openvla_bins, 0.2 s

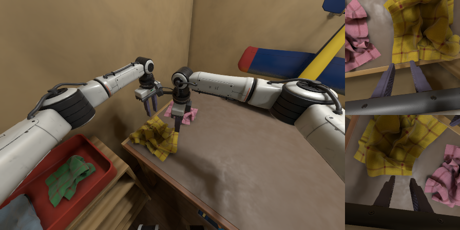R 29 55 576, -2 70 71, 24 -69 69, 38. L -116 -19 654, 0 71 71, -60 56 -57, 39. Base. Head 0 45. Camera 1305, 0 -71 -71

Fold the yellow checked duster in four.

126 139 140 128 119 114 76 130 138 140 127 129 129 78 128 128 128 128 128
